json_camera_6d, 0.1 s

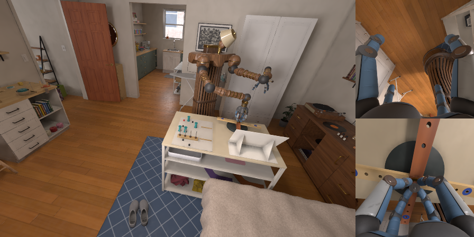R 713 15 1716, -6 85 53, -61 -45 65, 26, tips 0 -23 179, 22 0 178, 0 23 179, -23 1 178. L 1204 -424 2154, -6 85 53, 6 53 -84, 195, tips 0 110 179, 110 0 179, 0 -110 179, -110 0 179. Base. Camera 1790, 6 -85 -53
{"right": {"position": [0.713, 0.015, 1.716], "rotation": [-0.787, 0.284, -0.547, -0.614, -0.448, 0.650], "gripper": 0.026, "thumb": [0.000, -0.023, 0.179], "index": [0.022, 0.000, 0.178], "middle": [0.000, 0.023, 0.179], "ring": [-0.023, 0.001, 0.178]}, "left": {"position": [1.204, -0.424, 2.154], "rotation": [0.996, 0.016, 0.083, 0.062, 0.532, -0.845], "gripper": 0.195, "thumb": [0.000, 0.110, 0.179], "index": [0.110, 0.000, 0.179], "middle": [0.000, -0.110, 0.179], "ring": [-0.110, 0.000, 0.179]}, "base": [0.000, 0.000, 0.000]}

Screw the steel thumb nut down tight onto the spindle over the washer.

{"right": {"position": [0.713, 0.015, 1.715], "rotation": [-0.967, 0.086, -0.242, -0.250, -0.524, 0.814], "gripper": 0.011, "thumb": [0.000, -0.013, 0.174], "index": [0.009, 0.000, 0.172], "middle": [0.000, 0.008, 0.171], "ring": [-0.009, 0.000, 0.171]}, "left": {"position": [1.204, -0.424, 2.154], "rotation": [0.996, 0.015, 0.083, 0.063, 0.532, -0.845], "gripper": 0.195, "thumb": [0.000, 0.110, 0.179], "index": [0.110, 0.000, 0.179], "middle": [0.000, -0.110, 0.179], "ring": [-0.110, 0.000, 0.179]}, "base": [0.000, 0.000, 0.000]}
